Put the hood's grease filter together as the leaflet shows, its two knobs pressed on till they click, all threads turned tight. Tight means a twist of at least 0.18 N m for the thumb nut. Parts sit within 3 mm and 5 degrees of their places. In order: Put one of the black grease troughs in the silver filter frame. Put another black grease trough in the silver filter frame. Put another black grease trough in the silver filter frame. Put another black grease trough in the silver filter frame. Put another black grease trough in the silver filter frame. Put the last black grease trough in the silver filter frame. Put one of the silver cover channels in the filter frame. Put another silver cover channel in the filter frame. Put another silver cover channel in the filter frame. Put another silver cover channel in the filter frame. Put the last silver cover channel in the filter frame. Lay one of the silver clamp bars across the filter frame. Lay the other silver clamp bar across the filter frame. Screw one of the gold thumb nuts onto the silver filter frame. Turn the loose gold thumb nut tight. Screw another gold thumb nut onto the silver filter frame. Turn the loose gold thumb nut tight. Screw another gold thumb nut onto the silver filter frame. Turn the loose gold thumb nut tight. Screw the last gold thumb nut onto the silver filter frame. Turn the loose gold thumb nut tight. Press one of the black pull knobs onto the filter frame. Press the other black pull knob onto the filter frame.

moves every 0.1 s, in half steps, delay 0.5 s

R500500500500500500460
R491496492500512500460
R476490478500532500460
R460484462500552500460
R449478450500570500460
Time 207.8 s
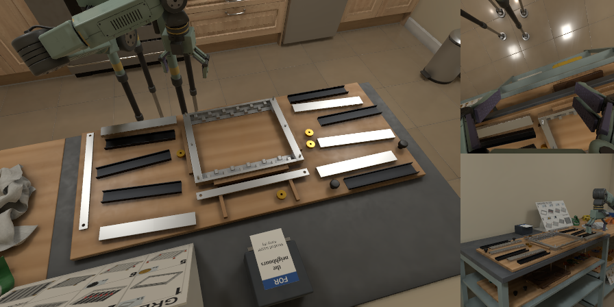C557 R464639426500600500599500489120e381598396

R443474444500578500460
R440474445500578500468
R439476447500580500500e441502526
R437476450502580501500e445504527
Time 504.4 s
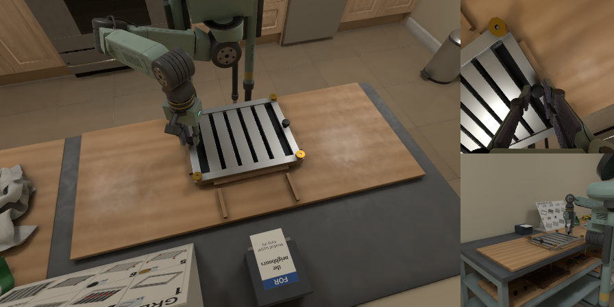C557 R472648366500600500404500529023e412609430

R500516498
hold
hold
R500506498
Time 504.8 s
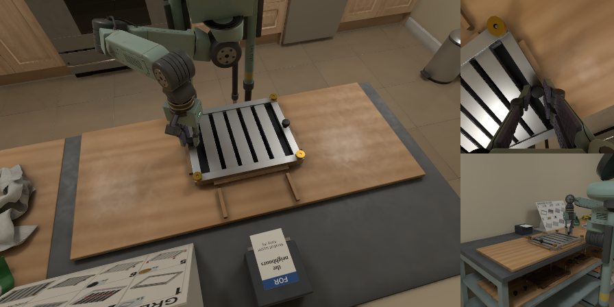C557 R472649366500600500404500530023e412609431

R500498498
R500496500
hold
hold
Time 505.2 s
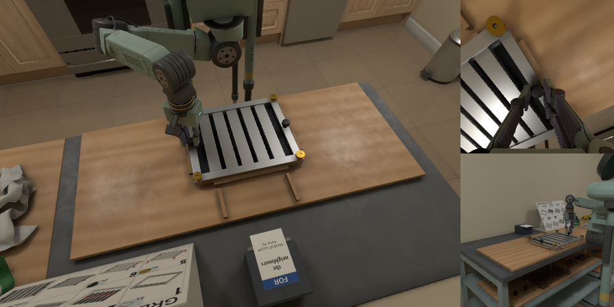C557 R472649366500600500404500530023e412609430

R500500500500500500500
hold
hold
hold
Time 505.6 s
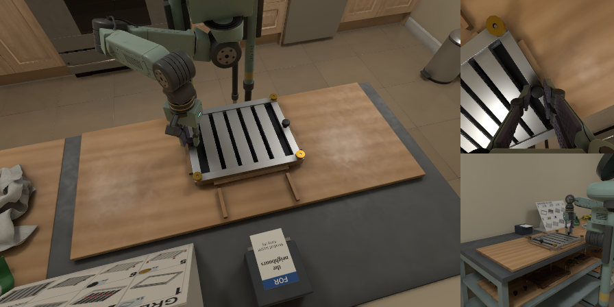C557 R472649366500600500404500530023e412609431

R500498500500500500512
hold
R500496498
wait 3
R500494502
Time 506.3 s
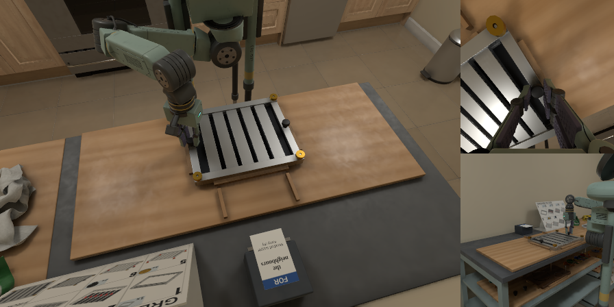C557 R472649366500600500404500530027e412609430

R500482502
R505466503500500500540
R518450512500500500540
R530436521500500500540
R543428530500500500540
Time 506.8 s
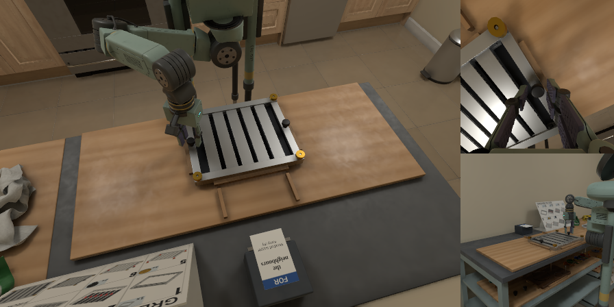C557 R472649365500600500404500530035e413609430

R550428533500500500540e521464486
R552430536500500500540e520480472
R548434533500500498540e519488467
R537448526502500498540e518494465
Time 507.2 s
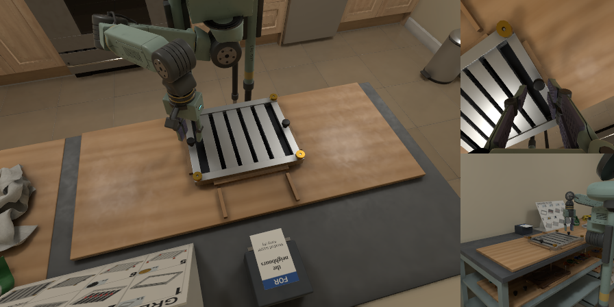C557 R474640367500600500404500530045e415603430

R525466518502500500536e513502468
R513486507e506504481
hold
R500500500
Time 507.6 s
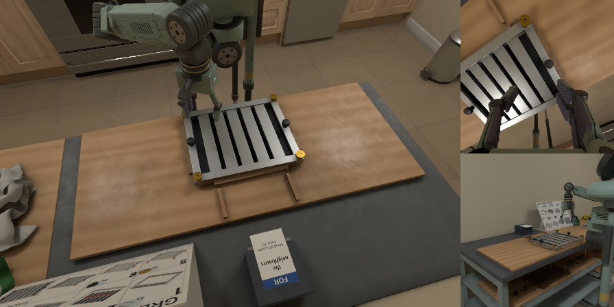C557 R485624375500600499404500530080e419597426

hold
hold
hold
hold
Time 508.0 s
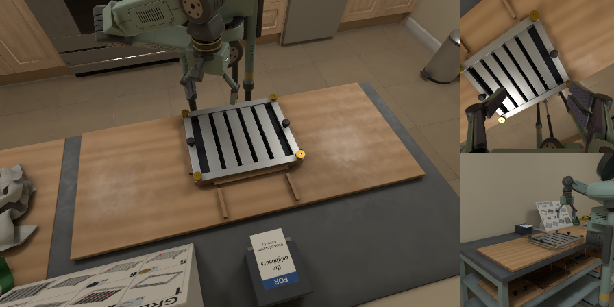C557 R489618378500600499405500530115e421597422

hold
hold
hold
hold
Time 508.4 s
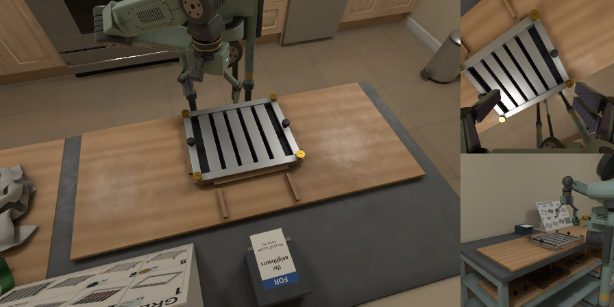C557 R489618378500600500405500530120e421597421

hold
hold
hold
hold
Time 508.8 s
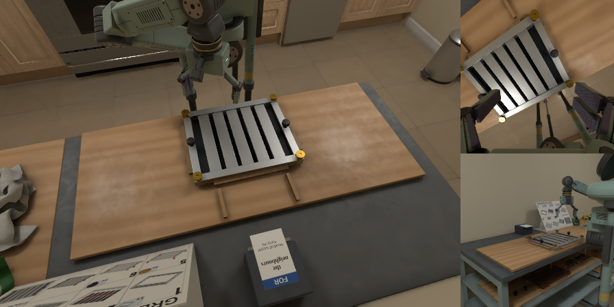C557 R489618378500600500405500530120e421597421

hold
hold
hold
hold
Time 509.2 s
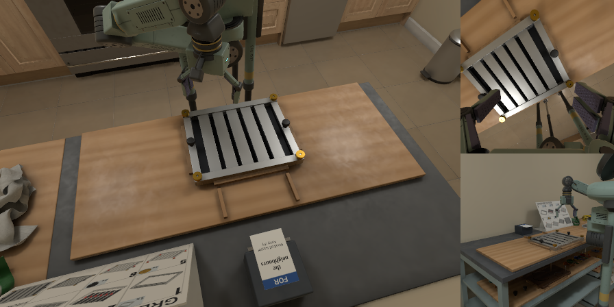C557 R489618378500600500405500530120e421597422

done
